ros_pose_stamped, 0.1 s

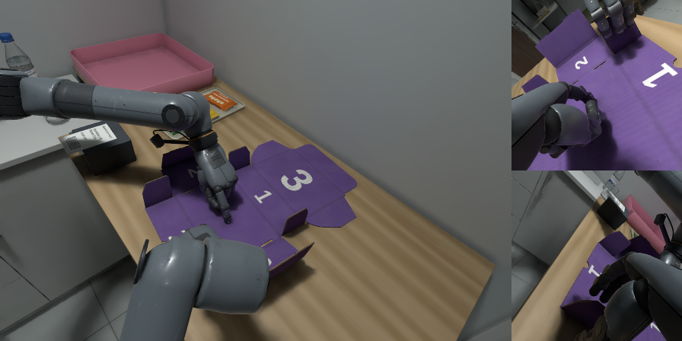R 379 -79 60, 11 2 -99, 18 98 4, 50, tips 17 6 124, 26 73 125, 6 74 125, -15 76 121. L 527 58 13, 0 1 -100, 5 100 1, 0, tips 35 -77 94, 30 -110 120, 6 -40 65, -13 -37 59. Base. Camera 258 -290 551, 54 46 -70, 70 -71 8
right_pose: {position: {x: 0.3791, y: -0.0790, z: 0.0597}, orientation: {x: 0.094, y: 0.994, z: 0.016, w: 0.054}}
right_gripper: {position: 0.0504}
right_thumb: {thumb_x: 0.0170, thumb_y: 0.0064, thumb_z: 0.1239}
right_index: {index_x: 0.0259, index_y: 0.0728, index_z: 0.1249}
right_middle: {middle_x: 0.0056, middle_y: 0.0737, middle_z: 0.1246}
right_ring: {ring_x: -0.0152, ring_y: 0.0759, ring_z: 0.1212}
left_pose: {position: {x: 0.5270, y: 0.0578, z: 0.0126}, orientation: {x: -0.025, y: -1.000, z: -0.005, w: 0.001}}
left_gripper: {position: 0.0000}
left_thumb: {thumb_x: 0.0349, thumb_y: -0.0775, thumb_z: 0.0942}
left_index: {index_x: 0.0295, index_y: -0.1099, index_z: 0.1204}
left_middle: {middle_x: 0.0056, middle_y: -0.0401, middle_z: 0.0650}
left_ring: {ring_x: -0.0130, ring_y: -0.0375, ring_z: 0.0594}
base: {forward: 0.0000, left: 0.0000, turn_left: 0.000}

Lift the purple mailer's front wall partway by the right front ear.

right_pose: {position: {x: 0.3801, y: -0.0791, z: 0.0586}, orientation: {x: 0.094, y: 0.994, z: 0.012, w: 0.050}}
right_gripper: {position: 0.0410}
right_thumb: {thumb_x: 0.0170, thumb_y: 0.0114, thumb_z: 0.1239}
right_index: {index_x: 0.0249, index_y: 0.0668, index_z: 0.1249}
right_middle: {middle_x: 0.0056, middle_y: 0.0687, middle_z: 0.1246}
right_ring: {ring_x: -0.0152, ring_y: 0.0709, ring_z: 0.1212}
left_pose: {position: {x: 0.5268, y: 0.0583, z: 0.0034}, orientation: {x: -0.023, y: -0.999, z: -0.024, w: 0.000}}
left_index: {index_x: 0.0296, index_y: -0.1062, index_z: 0.1219}
left_ring: {ring_x: -0.0129, ring_y: -0.0380, ring_z: 0.0592}
